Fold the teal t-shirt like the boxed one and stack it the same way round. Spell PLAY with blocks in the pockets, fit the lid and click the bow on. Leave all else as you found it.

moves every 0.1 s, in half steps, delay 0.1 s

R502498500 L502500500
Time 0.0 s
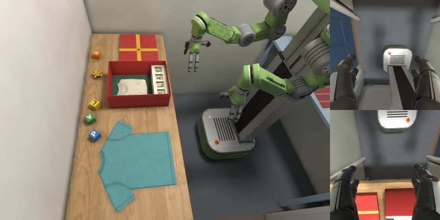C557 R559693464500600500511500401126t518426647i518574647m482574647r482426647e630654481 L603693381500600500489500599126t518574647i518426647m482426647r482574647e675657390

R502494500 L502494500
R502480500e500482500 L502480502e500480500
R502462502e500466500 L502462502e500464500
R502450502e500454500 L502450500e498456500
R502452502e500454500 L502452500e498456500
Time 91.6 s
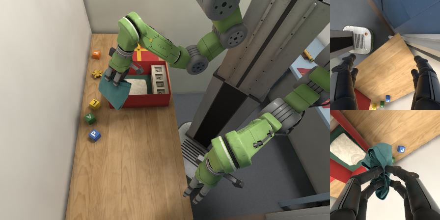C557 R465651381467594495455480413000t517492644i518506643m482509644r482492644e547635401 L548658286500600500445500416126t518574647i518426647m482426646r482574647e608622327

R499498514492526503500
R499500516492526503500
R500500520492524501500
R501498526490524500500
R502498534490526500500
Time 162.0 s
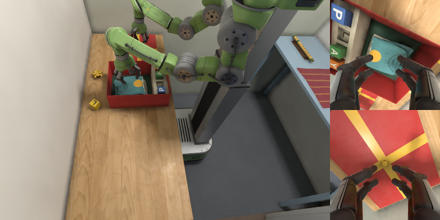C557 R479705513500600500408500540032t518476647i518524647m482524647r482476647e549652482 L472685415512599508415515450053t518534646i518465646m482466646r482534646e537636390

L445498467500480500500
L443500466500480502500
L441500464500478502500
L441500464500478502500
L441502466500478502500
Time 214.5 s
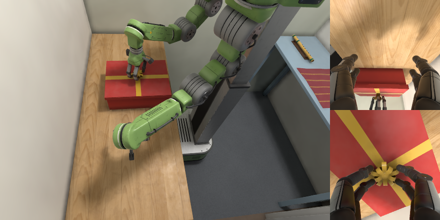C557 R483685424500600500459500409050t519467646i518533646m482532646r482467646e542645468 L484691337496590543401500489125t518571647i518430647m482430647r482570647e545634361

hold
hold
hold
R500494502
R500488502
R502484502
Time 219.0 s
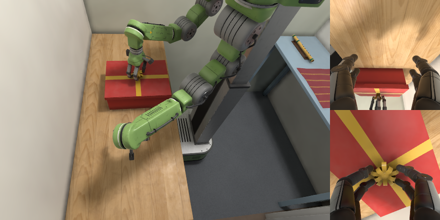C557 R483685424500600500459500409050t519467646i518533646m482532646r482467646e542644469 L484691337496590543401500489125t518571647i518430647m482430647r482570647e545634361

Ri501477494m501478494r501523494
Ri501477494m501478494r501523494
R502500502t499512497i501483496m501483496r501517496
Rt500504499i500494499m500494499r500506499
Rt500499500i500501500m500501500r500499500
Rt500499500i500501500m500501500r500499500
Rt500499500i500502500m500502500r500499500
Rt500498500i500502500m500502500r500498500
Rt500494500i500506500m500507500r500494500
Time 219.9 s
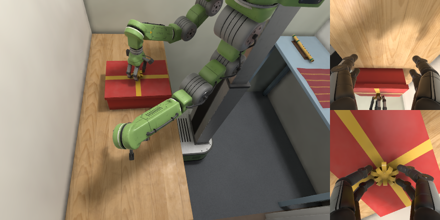C557 R483685424500600500459500409055t519465646i518535646m482534646r482465646e542644469 L484691337496590543401500489125t518571647i518430647m482430647r482570647e545634361

Rt499488500i500512500m500513500r500488500
R500498502t499491500i500509500m500511500r500490500
Rt499496500i500505500m500506500r500494500
Rm500501500r500499500
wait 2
R502486502t500499500i500501500m500501500r500499500 Le500512500
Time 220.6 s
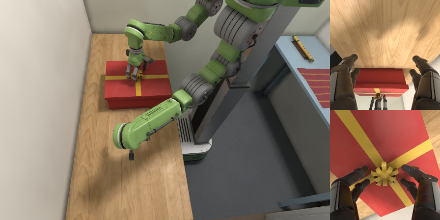C557 R483685424500600500459500409074t518455646i518545646m482545646r482454646e542644469 L484691337496590543401500489125t518571647i518430647m482430647r482570647e545634361

R503474504t500498500i500502500m500502500r500498500
R499464506
R494464513500504500500t500498500i500502500m500502500r500498500
R482470534500506500500
R471478552500508500500t500498500i500502500m500502500r500498500
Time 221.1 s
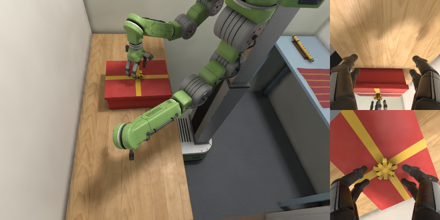C557 R483679425500600500459500409078t518453646i518547646m482547646r482453646e542640468 L484691337496590543401500489125t518571647i518430647m482430647r482570647e545635361

R466488561500510500500
R468494561500512500500i500502500
R471498562500512500500m500501500
R471498562500512500500t500499500m500501500r500499500
R475498563502512500500
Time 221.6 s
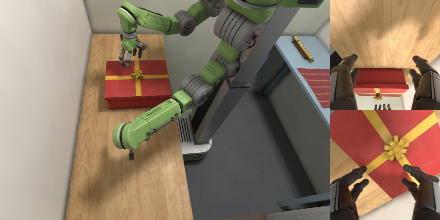C557 R474676439500600499450499413082t518451646i518549646m482549646r482451646e540638471 L484691337496590543401500489125t518571647i518430647m482430647r482570647e545635361

R477498565502512502500t500498500i500501500m500502500r500498500
R483498566500512502500
R487498565500512500500i500502500
R492500567502514500500
R494500566502514500500t500499500m500501500r500499500
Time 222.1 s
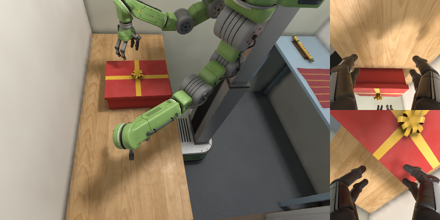C557 R468676456500600499441499419085t518449646i518550646m482550646r482450646e539638475 L484691337496590543401500489125t518571647i518430647m482430647r482570647e545635361

R496500566500516502500
R494500566500516502500i500501500m500501500r500499500
R494500566502516500500m500501500r500499500
R494498566502516500500t500499500i500501500r500498500
R494498566500516500500i500501500m500501500
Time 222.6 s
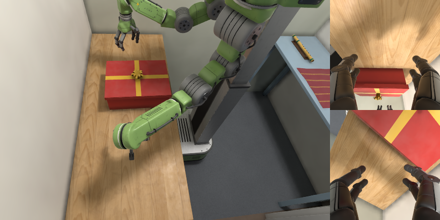C557 R466676473500600499430500428087t518449646i518551646m482551647r482449646e539638478 L484691337496590543401500489125t518571647i518430647m482430647r482570647e545635361

R496500566500516500500m500501500
R495500564502514500500i500501500
R496498556502512500500m500501500
R498498543502510502500
R499498531500508502500
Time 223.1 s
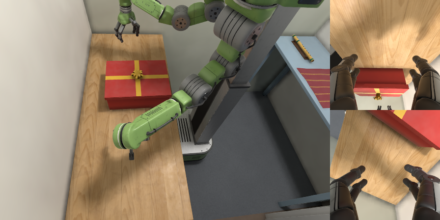C557 R465676489501600499421500438088t518448646i518552646m482552647r482447646e537637481 L484691337496590543401500489125t518571647i518430647m482430647r482570647e545635361

R499498518
hold
hold
hold
hold
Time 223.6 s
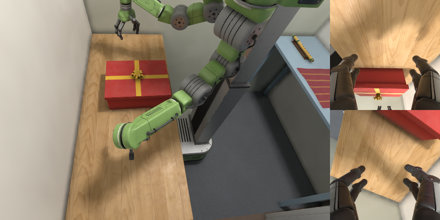C557 R464676494500600499419499441088t518448646i518552646m482552647r482447646e536638482 L484691337496590543401500489125t518571647i518430647m482430647r482570647e545635361

R502500500
hold
R502500500
hold
hold
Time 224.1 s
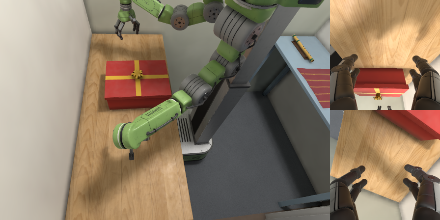C557 R464676493500600499419499441088t518448646i518552646m482552647r482447646e537638482 L484691337496590543401500489125t518571647i518430647m482430647r482570647e545635361

hold
hold
hold
hold
hold
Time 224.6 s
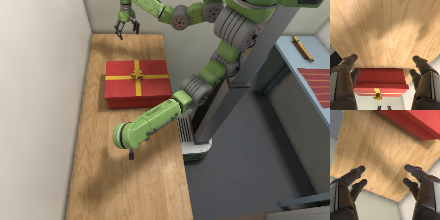C557 R464676493500600499419499441088t518448646i518552646m482552647r482447646e537638482 L484691337496590543401500489125t518571647i518430647m482430647r482570647e545635361

done
